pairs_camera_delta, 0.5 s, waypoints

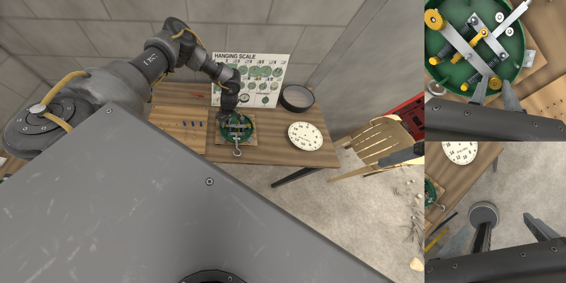R 458 78 318, 0 45 89, 83 50 -26, 110. L 75 -101 814, 0 45 89, -83 50 -25, 29. Base. Head 34 63. Camera 727, 0 -45 -89

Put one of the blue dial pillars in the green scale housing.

R: position x=+0 y=+0 z=+0 rotation rx=+0.1 ry=+0.0 rz=+0.0 | L: position x=-9 y=-9 z=-16 rotation rx=+0.0 ry=-1.5 rz=-2.9 | base forward=+0 left=+0 turn_left=+0.0 | head pan=-0.1 tilt=+0.0
